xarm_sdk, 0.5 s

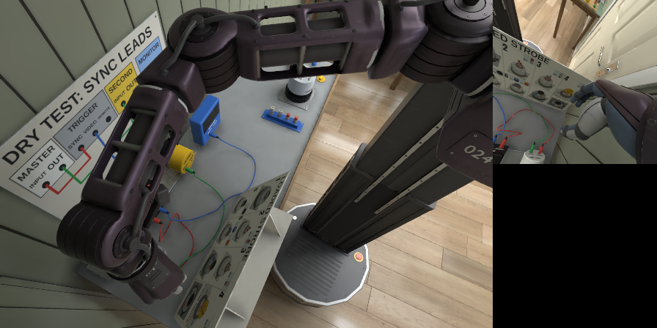R 491 -360 1148, -8 -41 -91, 15 90 -42, 44, tips 13 11 104, 20 67 105, 5 68 105, -9 33 55, -18 33 50. Base. Camera 488 -217 1644, -43 -23 -87, -54 84 5
arm.set_servo_cartesian([490.7, -360.4, 1148.2, -155.5, -0.4, 170.0])
arm.set_gripper_position(462)
arm.move_thumb(12.7, 11.1, 104.2)
arm.move_index(19.9, 67.5, 105.2)
arm.move_middle(5.5, 67.5, 105.5)
arm.move_ring(-8.5, 33.4, 55.3)
arm.move_little(-17.8, 32.8, 49.8)
base.move(0.0, 0.0, 0.0)

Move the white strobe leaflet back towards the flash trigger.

arm.set_servo_cartesian([485.3, -359.0, 1151.3, -155.5, -0.2, 170.0])
arm.set_gripper_position(464)
arm.move_thumb(12.7, 10.9, 104.2)
arm.move_index(19.8, 67.6, 105.2)
arm.move_middle(5.4, 67.6, 105.4)
arm.move_ring(-8.9, 33.7, 55.1)
arm.move_little(-17.5, 32.8, 49.9)
base.move(-125.7, 4.2, 8.7)
